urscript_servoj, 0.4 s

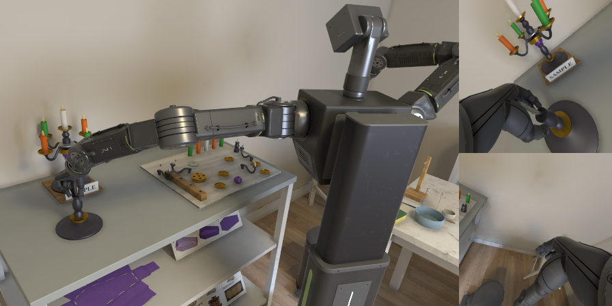R joints -10 128 16 118 99 -46 46, 481 -300 1185, 0 0 -100, 100 0 0, 81, tips 13 -10 103, 18 89 104, 3 90 105, -11 90 102, -24 88 86. L joints 77 114 -109 68 119 -28 -17, 194 779 940, -2 -1 -100, -75 -66 2, 29, tips 14 -18 104, 21 -61 106, 5 -60 106, -8 -34 48, -18 -34 44. Torso joints 769. Base. Camera -803 595 1543, 87 -25 -42, -24 -97 9
servoj([-0.1673, 2.2348, 0.2719, 2.0668, 1.7223, -0.8115, 0.8004]) # right
rq_move(0) # right
set_thumb([0.013, -0.010, 0.103]) # right
set_index([0.018, 0.089, 0.104]) # right
set_middle([0.003, 0.090, 0.105]) # right
set_ring([-0.011, 0.090, 0.102]) # right
set_little([-0.024, 0.088, 0.086]) # right
servoj([1.3405, 1.9861, -1.9086, 1.1888, 2.0721, -0.4951, -0.3030]) # left
rq_move(163) # left
set_thumb([0.014, -0.018, 0.104]) # left
set_index([0.021, -0.061, 0.106]) # left
set_middle([0.005, -0.060, 0.106]) # left
set_ring([-0.008, -0.034, 0.048]) # left
set_little([-0.018, -0.034, 0.044]) # left
set_torso([0.769])
set_base([0.000, 0.000, 0.0000])

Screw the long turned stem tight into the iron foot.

servoj([-0.1654, 2.2343, 0.2723, 2.0669, 1.7241, -0.8129, 0.7992]) # right
servoj([0.7117, 1.9508, -1.5809, 1.3905, 1.2837, -0.4432, 1.2755]) # left
set_thumb([0.013, -0.018, 0.104]) # left
set_index([0.020, -0.060, 0.106]) # left
set_ring([-0.008, -0.033, 0.052]) # left
set_little([-0.018, -0.033, 0.047]) # left
set_base([0.000, 0.000, 0.0003])
